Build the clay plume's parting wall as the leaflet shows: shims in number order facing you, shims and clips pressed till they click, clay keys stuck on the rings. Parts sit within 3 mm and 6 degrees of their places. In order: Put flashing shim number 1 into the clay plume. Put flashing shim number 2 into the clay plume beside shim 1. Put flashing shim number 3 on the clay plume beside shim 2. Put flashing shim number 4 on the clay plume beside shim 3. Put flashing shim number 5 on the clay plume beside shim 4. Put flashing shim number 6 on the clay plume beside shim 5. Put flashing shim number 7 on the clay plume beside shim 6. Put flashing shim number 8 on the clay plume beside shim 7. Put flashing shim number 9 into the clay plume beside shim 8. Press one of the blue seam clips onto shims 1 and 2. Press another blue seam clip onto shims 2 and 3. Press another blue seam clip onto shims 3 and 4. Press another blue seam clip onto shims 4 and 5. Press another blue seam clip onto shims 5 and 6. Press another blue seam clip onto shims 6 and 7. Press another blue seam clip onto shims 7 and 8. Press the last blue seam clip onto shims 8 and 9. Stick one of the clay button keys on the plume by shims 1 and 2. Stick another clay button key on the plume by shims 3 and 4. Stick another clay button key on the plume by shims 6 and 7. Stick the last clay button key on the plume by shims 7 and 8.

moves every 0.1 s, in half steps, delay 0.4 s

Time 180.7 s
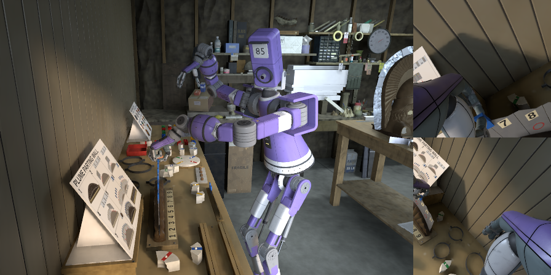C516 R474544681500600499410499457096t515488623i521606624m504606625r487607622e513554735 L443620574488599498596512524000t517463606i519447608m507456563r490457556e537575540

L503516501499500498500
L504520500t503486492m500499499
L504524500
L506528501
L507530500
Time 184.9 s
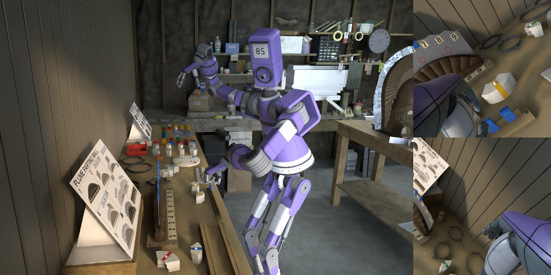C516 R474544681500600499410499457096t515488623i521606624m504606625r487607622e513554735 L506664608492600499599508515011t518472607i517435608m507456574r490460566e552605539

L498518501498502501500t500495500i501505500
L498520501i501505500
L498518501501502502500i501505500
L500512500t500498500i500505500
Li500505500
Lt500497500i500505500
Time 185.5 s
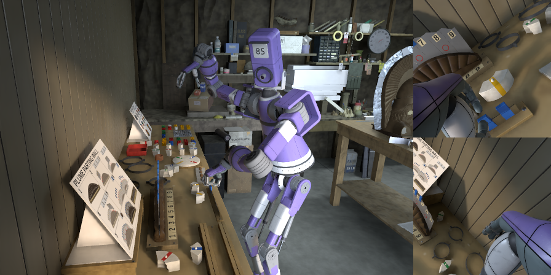C516 R474544681500600499410499457096t515488623i521606624m504606625r487607622e513554735 L505667608492600498599508514006t518468607i518439608m507456574r490460566e553607540

Lt500497500i501505500
Lt500496500i500501500
Lt500498498i500503498
Lt501493494i502508494m500500498r500500498
L500498500t502488491i503514490m500500497r500500497
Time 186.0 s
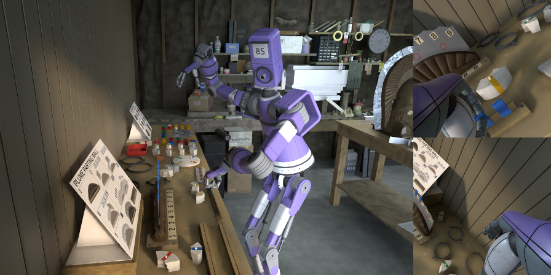C516 R474544681500600499410499457096t515488623i521606624m504606625r487607622e513554735 L505669608491600499599509514000t518465607i519445608m507456574r490460566e554608540

L500486500t502487492m500500497
L498472501t501486492i502515491m500500497r500500497
L488458496m500500497r500500497e486476493
L476450489i503515490m500500497e481466489
L458442482m500500497r500499497e481458486
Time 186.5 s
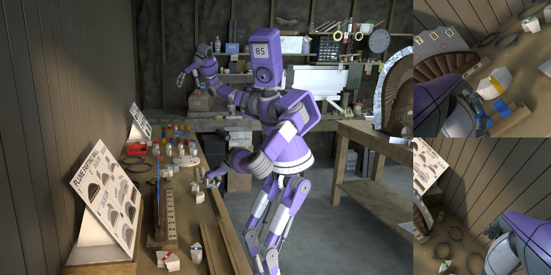C516 R474544681500600499410499457096t515488623i521606624m504606625r487607622e513554735 L505668608491600499599509514000t518463606i520447608m507456571r490460564e554608540

L444438477e481454486
L432432472500496500500t503485491m500500497r500499497e481452489
L429434472500494500500e480454491
L427432471501496502500m500500497r500499498e480452494
L428434470499496503500e482454498
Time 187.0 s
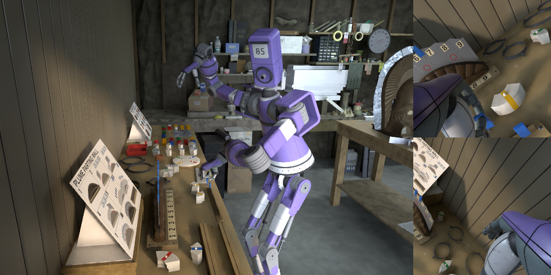C516 R474544681500600499410499457096t515488623i521606624m504606625r487607622e513554735 L498655606491600499599509514000t517463606i519447608m507456567r490459559e550601537

L428434470499494503500e481458503
L426432470499494503500e480458506
L426436470499494503500e479460509
L421438470499494503500
L419446471
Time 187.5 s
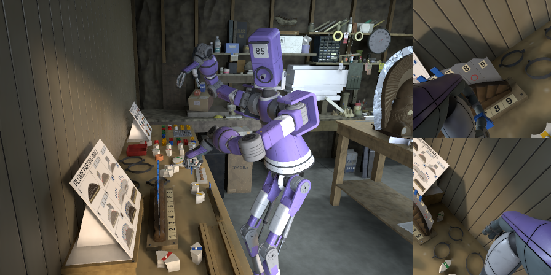C516 R474544681500600499410499457096t515488623i521606624m504606625r487607622e513554735 L479637598490599498598510518000t517463606i519447608m507456563r490458556e545588536

L419454474501498502500
L423468476
L432480480e476482530
L446492487e480486527
L461500492
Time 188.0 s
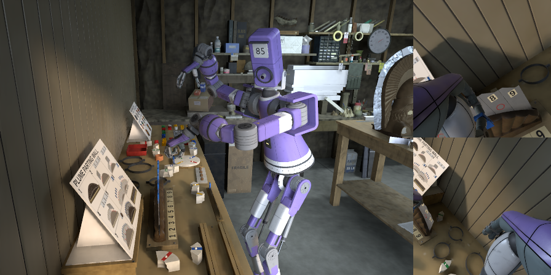C516 R474544681500600499410499457096t515488623i521606624m504606625r487607622e513554735 L457621590489599498597511522000t517463606i519447608m507456563r490457556e538577539

L481504496
L494502499
hold
hold
hold
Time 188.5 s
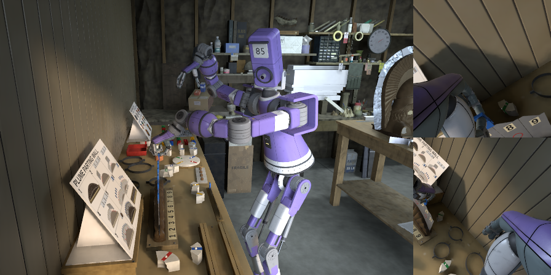C516 R474544681500600499410499457096t515488623i521606624m504606625r487607622e513554735 L442617586489599498597511523000t517463606i519447608m507456563r490457556e533573547

L500506500498498501500
L500510500499498503500t504486492m500499500r500499499
L500510500
L502510499
L500510500
L500510500
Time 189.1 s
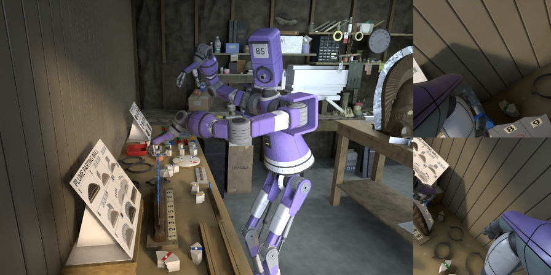C516 R474544681500600499410499457096t515488623i521606624m504606625r487607622e513554735 L442618586488599498596512524000t517463606i519447608m507456563r490457556e532574547

L500510500
L500510500
L500512500
L500510500
L500510500
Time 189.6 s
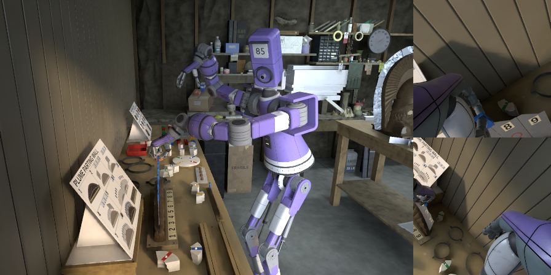C516 R474544681500600499410499457096t515488623i521606624m504606625r487607622e513554735 L442621586488599498596513524000t517464606i519447608m507455563r490457555e533576547

L500510500
L501512502
L503512501
L503512501
L503516501
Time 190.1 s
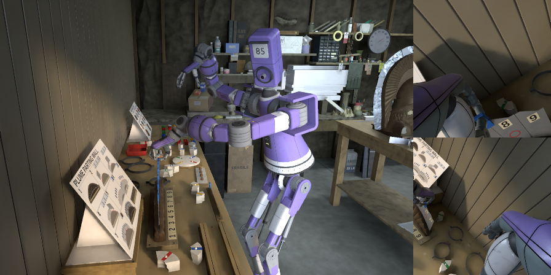C516 R474544681500600499410499457096t515488623i521606624m504606625r487607622e513554735 L442623586488599498596513524000t517464606i519447608m507455563r490457555e533577547

R500500500 L506520501
L506524501
L506528501
L507530503t502486492
L507532503
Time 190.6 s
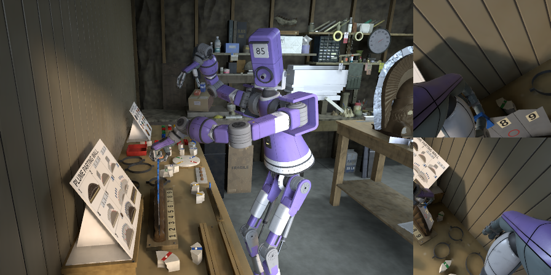C516 R474544681500600499410499457096t515488623i521606624m504606625r487607622e513554735 L442625586487599498596513524000t517463606i519446608m507455563r490457555e533578548

L508534502
R497500499 L499500498500500500500
hold
L499496498500500500500
hold
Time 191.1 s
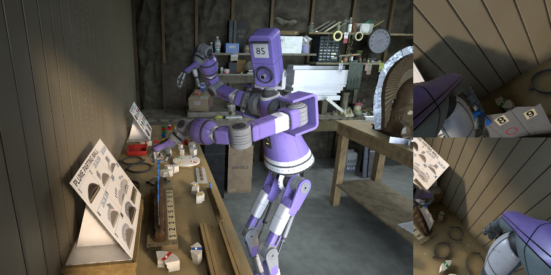C516 R474544681500600499410499457096t515488623i521606624m504606625r487607622e513554735 L442627586486599498596514524000t517461603i519444608m507455563r490457555e534580548

L500498500
hold
Lt502490495i503513491
Lt501497498i501505497
L502496499t500501500i500499500
L502494499
L501492502t500502500i500498500
L503474501t500503500i500498499
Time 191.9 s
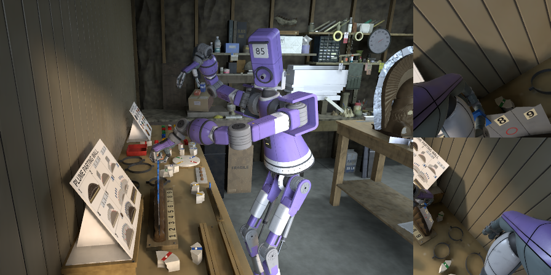C516 R474544681500600499410499457096t515488623i521606624m504606625r487607622e513554735 L442626586487599498596513524000t517462604i519446610m507455563r490457555e534580547

L507454503t500506502i499493499m500501502r500501502
L525444513501502497500t500508502i499489498m500501505r500502506
L545446526t500505502i499493499m500502507r500503506e507470481
L567480537499502498500t501502500i500498499m499501507r500502506e512488478
L580522543498504497500m499500506r500501505e515512479
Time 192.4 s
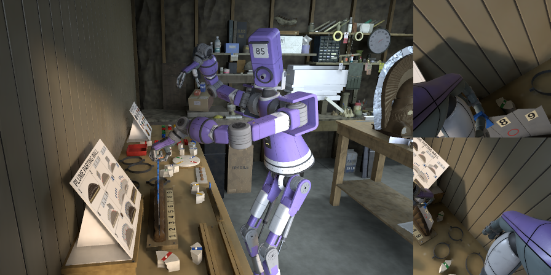C516 R474544681500600499410499457096t515488623i521606624m504606625r487607622e513554735 L442623586487599498596513524000t517464604i518443610m507455563r490457555e534578547

L582552542500504496500e515530483
L579562542501504497500e515536490
L574564540500504496500
L574566540500504496500m500500501r500500501
L574566540501504497500
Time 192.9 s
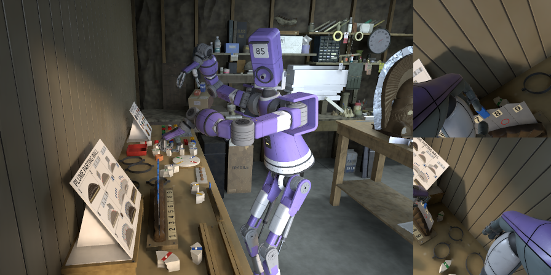C516 R474544681500600499410499457096t515488623i521606624m504606625r487607622e513554735 L456616593488599498597512521010t517471606i518434608m506457572r490460564e536575542

L575566539501504497500e510542505
L573566539500504496500e508538509
L573570539500504496500e510544515
L570574538501504497500e514550517
L565574534e515552519
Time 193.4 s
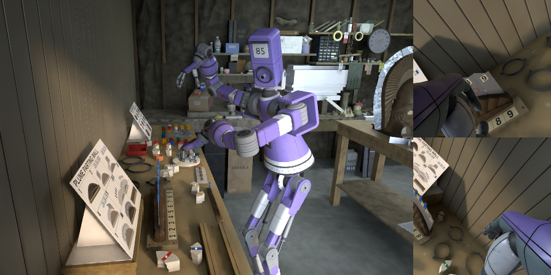C516 R474544681500600499410499457096t515488623i521606624m504606625r487607622e513554735 L478633605490599498598510518010t518471606i518434608m506457574r490460566e540586541

L556570528e515548519
L541560519
L528552510
L518538505
L507520503
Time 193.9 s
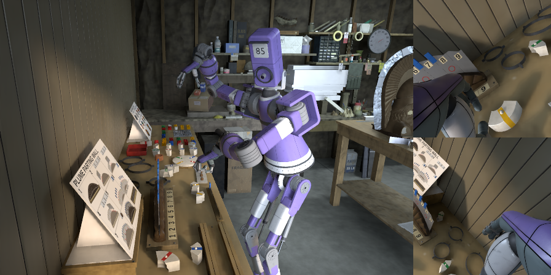C516 R474544681500600499410499457096t515488623i521606624m504606625r487607622e513554735 L497652615492600499599508515010t518471606i518434608m506457574r490460566e543599545

hold
hold
hold
L499508498500502500500t500496501i501505500
L499518498
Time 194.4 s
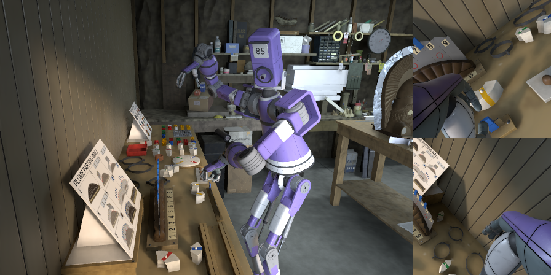C516 R474544681500600499410499457096t515488623i521606624m504606625r487607622e513554735 L504664618492600499599508515010t518471606i518434608m506457574r490460566e547607548

L500522500t500496500i500505500
L500520500501500502500i500505500e501504502
L500512500i500505500
Lt500498500i501505500
Lt500497500i501505500
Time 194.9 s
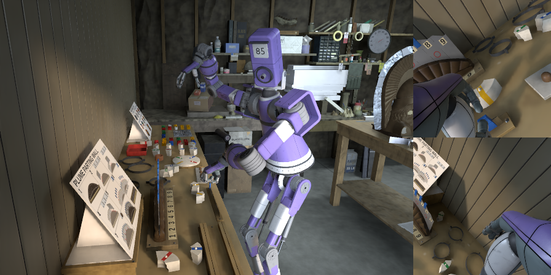C516 R474544681500600499410499457096t515488623i521606624m504606625r487607622e513554735 L504667617492600499599508514005t518467607i518439608m506457574r490460566e547608548

Lt500497500i501505499
Lt500499500i500502500
Lt500496497i500505497m500500499r500500499
Lt501490494i502510493m500500497r500500497
L500498500t502486491i503514490
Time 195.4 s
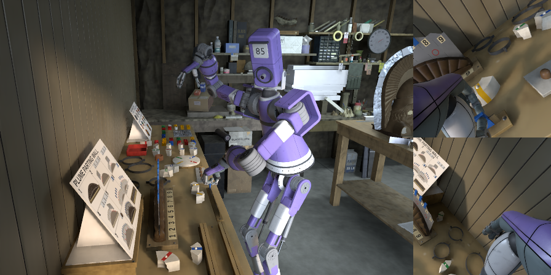C516 R474544681500600499410499457096t515488623i521606624m504606625r487607622e513554735 L504669617491600499599509514000t518464607i519445608m506457574r490460566e547608548

L500486500m500500497r500500497
L497472499t502485491i503515490m500500497r500500497
L488460496m500500497
L476452492m500500497r500499497
L459448484e481462489
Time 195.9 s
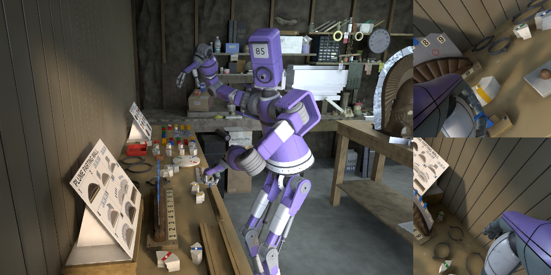C516 R474544681500600499410499457096t515488623i521606624m504606625r487607622e513554735 L504668617491600499599509514000t518463606i519446608m506457572r490460563e547608548

L444442479m500500497r500499497e478454488
L432438475500498500500e479452490
L429438475500496500500m500500497r500499498e481454493
L426438474499494503500e482456498
L426438474499494503500e481458500
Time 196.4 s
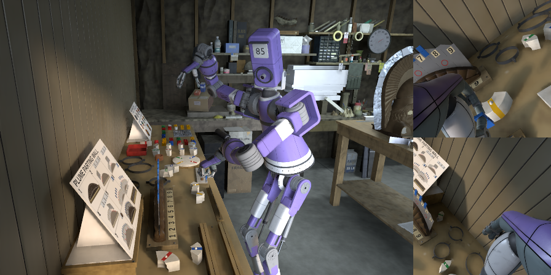C516 R474544681500600499410499457096t515488623i521606624m504606625r487607622e513554735 L497656615491600499599509514000t518463606i519447608m506457567r490459559e544602546

L426438474499494503500m500499499r500499499e481460503
L427440476501496502500e482462505
L422440475501496502500e480462510
L420446473499494503500e479464516
L419452474
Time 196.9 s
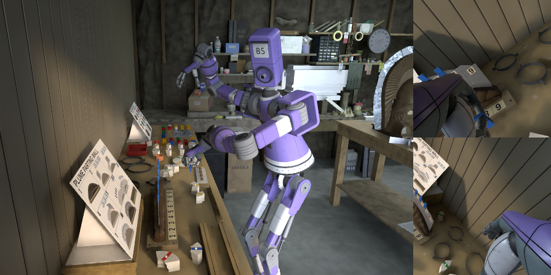C516 R474544681500600499410499457096t515488623i521606624m504606625r487607622e514554735 L477639608490600498598510518000t518463606i519447608m506457564r490458557e539590544

L418460477499498503500
L422472479
L434484483
L449494488
L465502494
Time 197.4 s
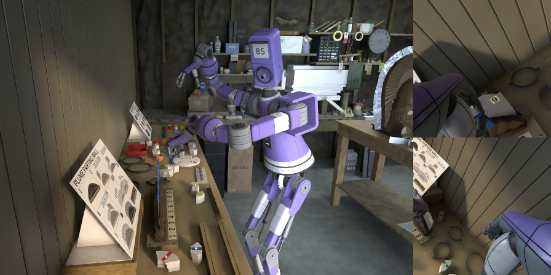C516 R474544681500600499410499457096t515488623i521606624m504606625r487607622e513554735 L455624601489599498597511522000t518463606i519447608m506456563r490457556e533580548

L482504498
hold
hold
hold
hold
